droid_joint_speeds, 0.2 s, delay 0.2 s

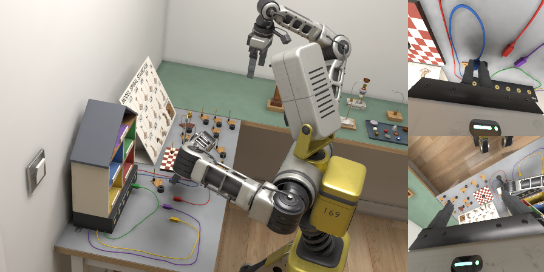R joints -6 142 44 88 -34 112 -146, 313 -255 474, 0 0 -100, 0 100 0, 110. L joints 94 -5 -112 80 72 -73 103, 487 -70 46, 42 9 -90, -21 98 0, 12. Torso joints 366. Base. Camera -43 1219 1142, 27 -80 -54, -91 -39 12

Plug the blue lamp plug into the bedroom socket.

[0.01, -0.01, 0.00, 0.01, 0.00, 0.00, 0.00, 0.00, -0.18, 0.00, 0.04, -0.70, 0.04, 0.15, -0.57, 1.00, 0.000, 0.000, 0.000, 0.00]
